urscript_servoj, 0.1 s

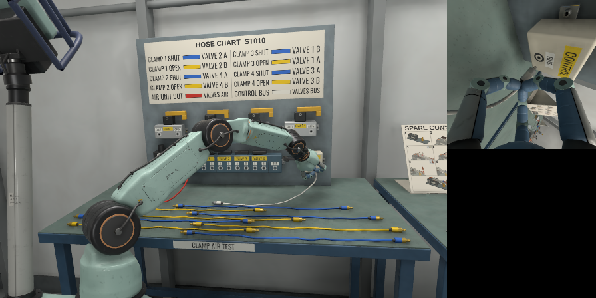R joints 47 47 53 38 26 -14, 602 -577 98, 66 -42 -63, 27 -65 71, 2, tips 0 -11 134, 9 5 130, -4 4 134. Torso joints 151. Base. Camera -706 -402 463, 97 16 -19, 15 -99 -4
servoj([0.8166, 0.8170, 0.9169, 0.6682, 0.4521, -0.2395])
rq_move(252)
set_thumb([0.000, -0.011, 0.134])
set_index([0.009, 0.005, 0.130])
set_middle([-0.004, 0.004, 0.134])
set_torso([0.151])
set_base([0.000, 0.000, 0.0000])

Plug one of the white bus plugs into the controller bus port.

servoj([0.8048, 0.8322, 0.8823, 0.5969, 0.4641, -0.1622])
rq_move(255)
set_thumb([0.000, -0.001, 0.127])
set_index([0.003, 0.002, 0.126])
set_middle([0.008, -0.005, 0.124])
